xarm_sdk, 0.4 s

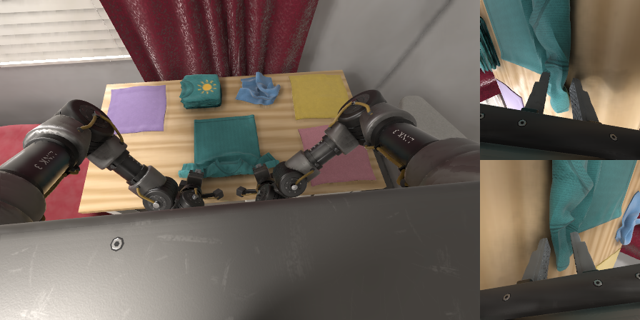R 380 -108 882, 69 0 -72, 69 31 66, 30. L 381 128 881, 70 0 -72, -68 31 -66, 30. Base. Camera 109 -5 1617, 40 -4 -91, -9 -100 0
right.set_servo_cartesian([380.4, -108.4, 881.5, 137.6, 12.3, 102.9])
right.set_gripper_position(235)
left.set_servo_cartesian([380.7, 128.0, 881.4, -137.4, 12.3, -103.3])
left.set_gripper_position(233)
base.move(0.0, 0.0, 0.0)

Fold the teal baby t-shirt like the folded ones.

right.set_servo_cartesian([375.2, -109.1, 883.2, 137.6, 12.3, 102.4])
right.set_gripper_position(258)
left.set_servo_cartesian([375.8, 128.0, 883.3, -137.3, 12.3, -102.8])
